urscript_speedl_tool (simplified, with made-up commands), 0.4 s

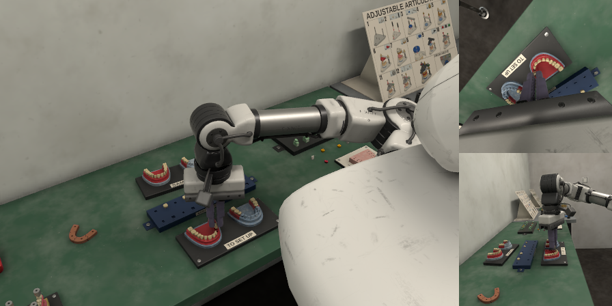R -34 636 632, 0 100 0, -100 0 -7, 5. Base. Camera 689, -1 60 80, 100 1 0

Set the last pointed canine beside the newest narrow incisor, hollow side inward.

speedl(in_tool([0.001, -0.002, 0.022, -0.16, 0.01, 0.00]), a=5)
rq_move(255)
set_base([0.000, 0.000, 0.000])
